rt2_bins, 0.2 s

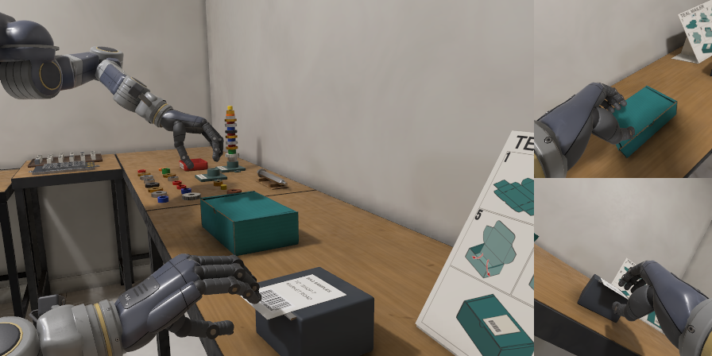R 647 -280 840, 68 52 -52, 42 32 85, 33, tips 15 23 124, 21 71 125, 4 71 125, -13 71 122, -27 74 109. L 465 235 938, 34 -28 -90, -93 -26 -27, 45, tips 15 -17 125, 21 -77 125, 4 -77 126, -13 -77 122, -28 -79 110. Base. Camera 767 -769 1095, -15 97 -20, 99 15 -3

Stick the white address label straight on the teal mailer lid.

0 136 135 127 128 128 128 166 128 128 128 128 128 128 128 128 128 128 128 128 128 128 128 128 128 128 128 128 128 136 128 128 128 128 128 128 128 128 128 128 128 128 128 128 128 128 128 128
